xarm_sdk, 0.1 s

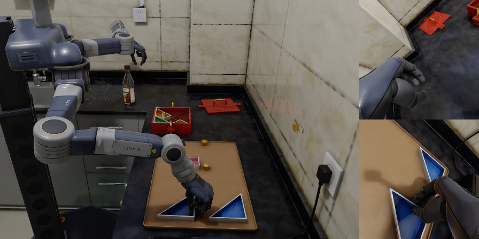R 358 -575 25, -18 9 -98, 87 -44 -21, 0, tips 15 40 124, 23 53 125, 6 53 125, -10 40 64, -21 39 58. L 514 480 202, 0 0 -100, -90 43 0, 18, tips 15 -31 124, 23 -64 126, 6 -64 125, -10 -40 66, -21 -39 60. Base. Camera 26 -1188 684, 37 81 -45, 91 -41 0
right.set_servo_cartesian([358.2, -574.6, 25.3, -168.1, 0.1, 63.1])
right.set_gripper_position(0)
right.move_thumb(15.2, 39.7, 123.9)
right.move_index(23.4, 53.4, 125.1)
right.move_middle(6.2, 53.1, 124.9)
right.move_ring(-9.9, 40.2, 63.8)
right.move_little(-21.0, 39.5, 57.7)
left.set_servo_cartesian([514.1, 479.7, 202.0, 179.9, 0.0, -115.5])
left.set_gripper_position(160)
left.move_thumb(14.8, -30.6, 124.3)
left.move_index(23.4, -63.6, 125.6)
left.move_middle(5.8, -63.5, 125.2)
left.move_ring(-10.0, -40.1, 66.2)
left.move_little(-21.1, -38.8, 59.6)
base.move(0.0, 0.0, 0.0)

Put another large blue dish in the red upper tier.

right.set_servo_cartesian([359.2, -574.2, 31.4, -168.1, 0.1, 63.1])
right.move_thumb(17.0, 57.5, 116.7)
right.move_index(21.4, 44.4, 122.1)
right.move_middle(5.0, 44.1, 120.4)
right.move_ring(-9.9, 40.2, 60.8)
right.move_little(-20.4, 39.9, 55.8)
left.set_servo_cartesian([514.1, 479.9, 202.0, 179.9, 0.0, -115.5])
left.set_gripper_position(162)
left.move_thumb(14.8, -30.7, 124.4)
left.move_index(23.4, -64.1, 125.6)
left.move_middle(5.8, -63.7, 125.2)
left.move_little(-20.9, -38.7, 59.6)
